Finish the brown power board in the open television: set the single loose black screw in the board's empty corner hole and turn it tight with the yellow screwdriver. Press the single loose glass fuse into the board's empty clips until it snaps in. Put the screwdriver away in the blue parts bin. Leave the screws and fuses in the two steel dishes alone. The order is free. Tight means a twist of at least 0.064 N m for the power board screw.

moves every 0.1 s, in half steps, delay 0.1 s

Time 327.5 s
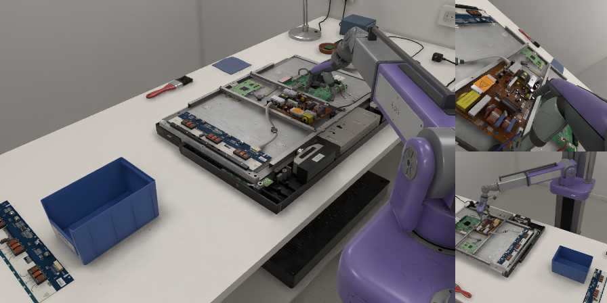C537 R574673562503600493429507570051t515501622i516596621m506537587r491531578l482533570e594618524

Rt500511487i499491493
Rt501509488i500491488
Rt501509491i501490485
Rt501509494i502490489
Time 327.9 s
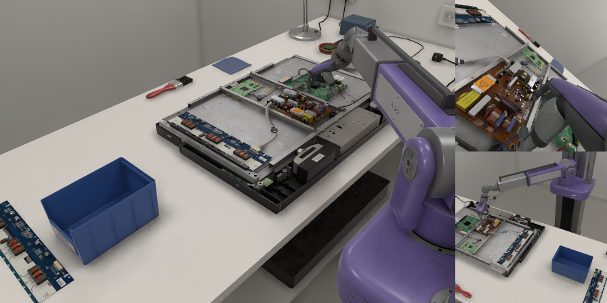C537 R574673562503600493429507570032t516513609i515584613m506537587r491531578l482533570e594618524

Rt501510496i502489495
Rt501511498i501490499
Rt501511499i501490500
Rt501509499i501490499
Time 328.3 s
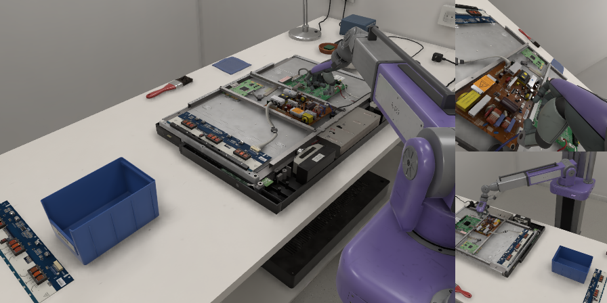C537 R574673562503600493429507570014t517525605i517571606m506536587r491531578l482533570e594618524

Ri502489498
Rt500504500i501495499
Rt500505500i501495499
Rt500501500i500499499
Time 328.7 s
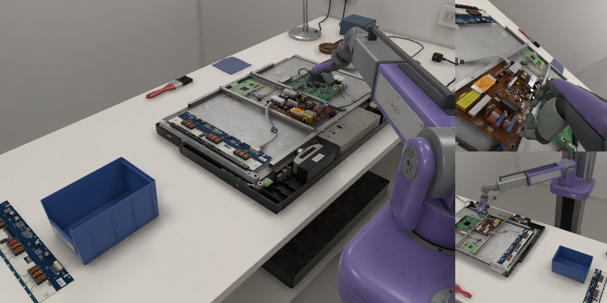C537 R574673562503600493429507570000t518533604i519561604m506536587r491531578l482533570e594618524

Rt500497499i500495498m500499498r500499498l501499499
Rt500497500i500499500m500500501r499500500l501500500
Rt500502500m500500501r500500501
Rt500501500i500499500m500500501r500500501
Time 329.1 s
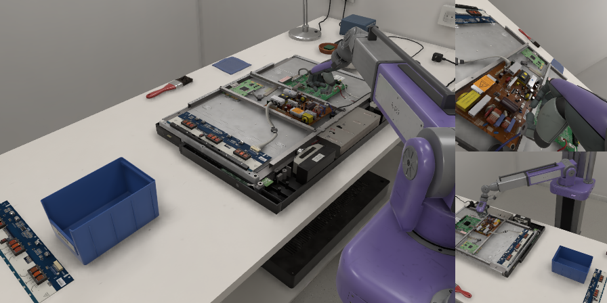C537 R574673562503600493429507570000t518533604i519558603m506536586r491531577l482532570e594618524

Rt500504498i500496498m500499497r500499497l501500499
Rt500502500i499500500m500501500r500500499l500500501
Rt500501500i500499500m500501500l500500501
Rt500501501i500502501m500501502
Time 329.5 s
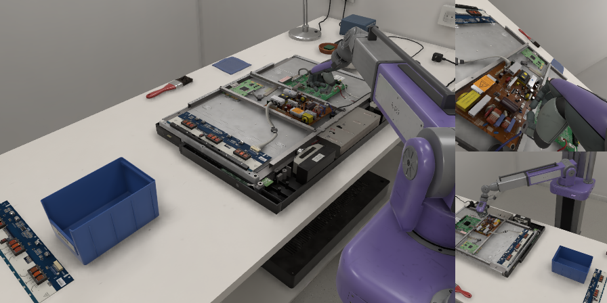C537 R574673562503600493429507570000t518537604i519557604m506537587r491531578l482532570e594618524

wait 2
R500508498494500499500
R500518500487500497500
R498528500480502494500
R500532500478502494500
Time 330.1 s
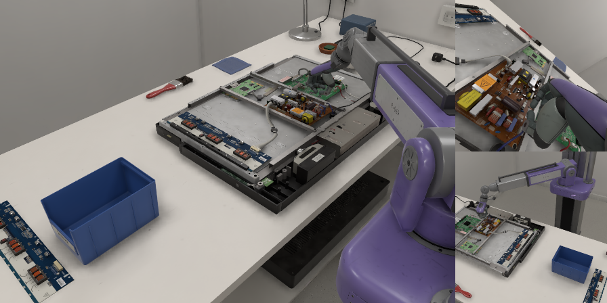C537 R574676562505599484430515570000t518537604i519558604m506537587r491531578l482532570e593620528

R502528498485500495500
R501520496
R501510496500500500500
hold
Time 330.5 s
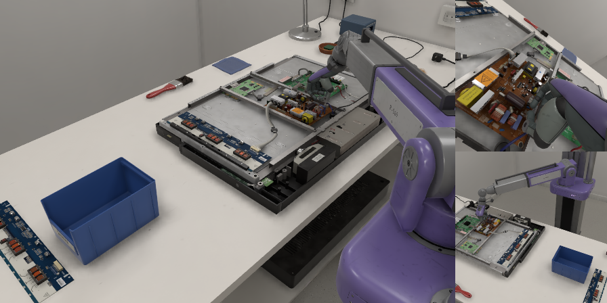C537 R574681562507597477430521569000t518537604i519558604m506537587r491531578l482532570e593624531

hold
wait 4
R502500498
R503502495
R505506495
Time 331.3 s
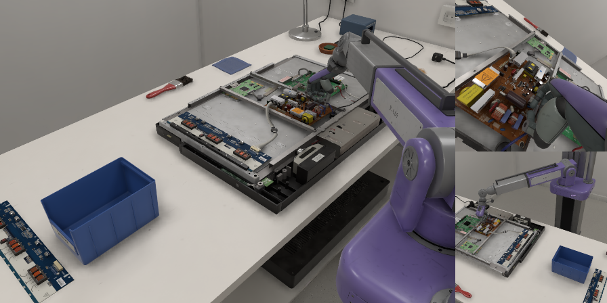C537 R575682561507597478430521569000t518537604i519558604m506537587r491531578l482532570e593624531

R505506493
R505506495
R503504495
R502502498
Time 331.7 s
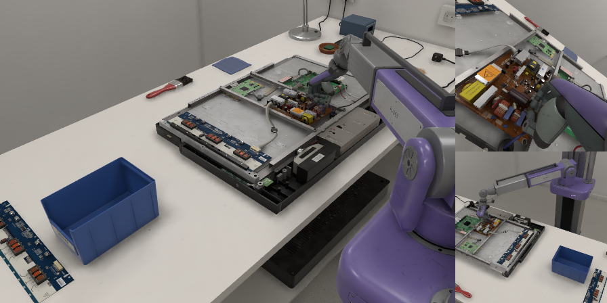C537 R575683560507597478430521569000t518537604i519558604m506537587r491531578l482532570e594625530

hold
hold
hold
hold
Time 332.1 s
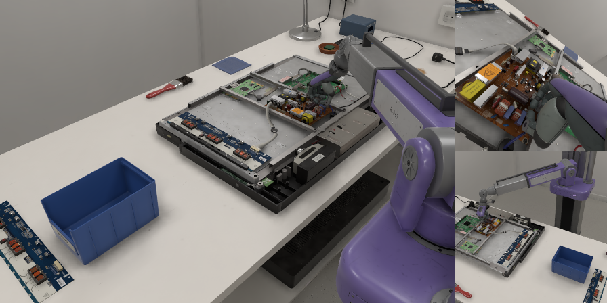C537 R576683560507597478430521569000t517538604i519558604m506537587r491531578l482532570e594626530

hold
R502500498
Rt500500501
hold
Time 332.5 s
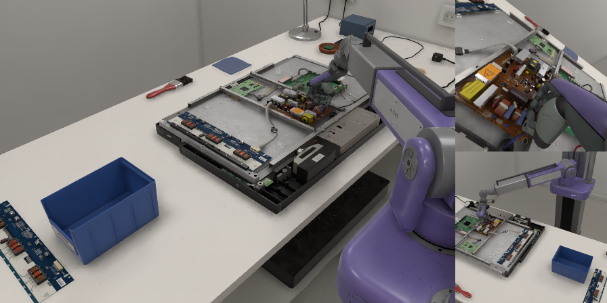C537 R576684560507597478430521569000t517538604i519558604m506537587r491531578l482532570e594626530

hold
hold
R500500500
R500502500t500499500
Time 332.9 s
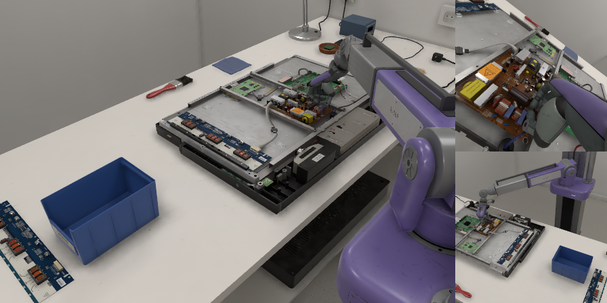C537 R576684560507597478430521569000t517538604i519558604m506537587r491531578l482532570e594626530

R500504498502500498500
R500504498
R500498500500500500500
Ri499501501
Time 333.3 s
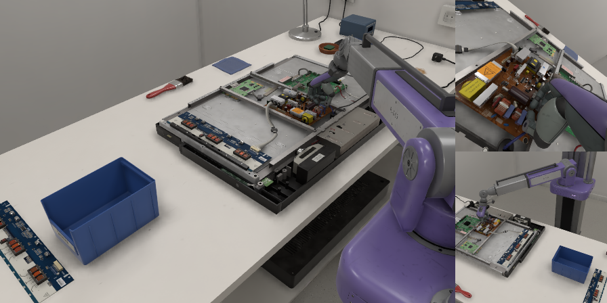C537 R576684560508597478431521569000t517537604i519557603m506537587r491531578l482532570e593626530

hold
hold
hold
hold
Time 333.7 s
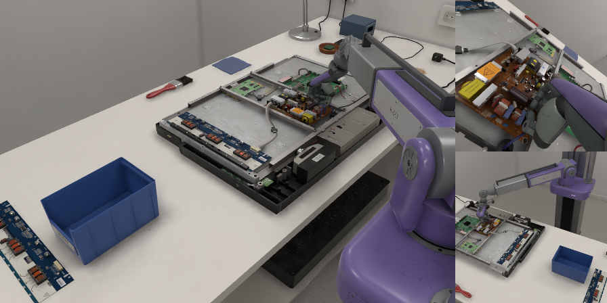C537 R576684561508597478431521569000t517537604i519558604m506537587r491531578l482532570e594626530

Ri500501500
hold
Rt500501499
hold
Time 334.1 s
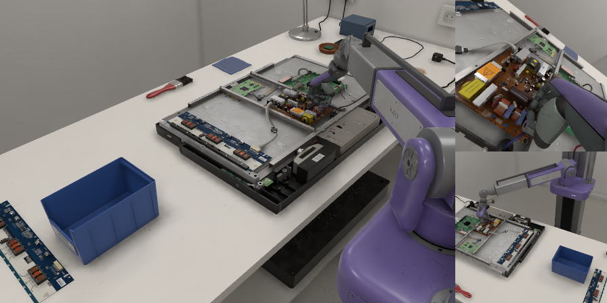C537 R576684561508597478431521569000t518537604i519558603m506537587r491531578l482532570e594626530

hold
hold
hold
hold
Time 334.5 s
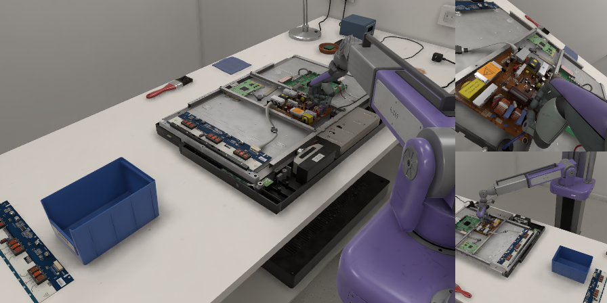C537 R576684561508597478431521569000t518538603i519558604m506537587r491531578l482532570e594626530

R501498496
Rt500500501
R501500496t500500501
R501502496
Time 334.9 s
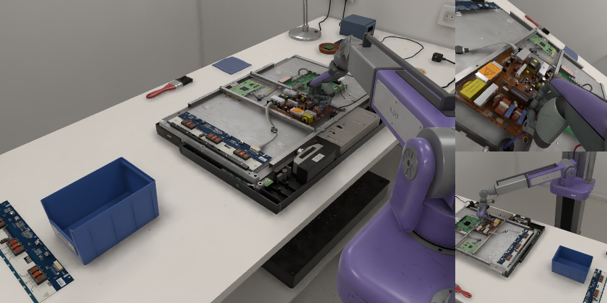C537 R576684560508597478431521569000t517538603i519559604m506537587r491531578l482532570e594626530

R500498498
hold
Rt501498501
R502498498
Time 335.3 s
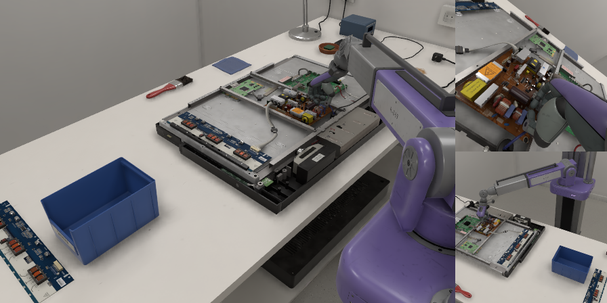C537 R576684560508597478431521569000t517538604i519559604m506537587r491531578l482532570e594626530

hold
hold
hold
hold
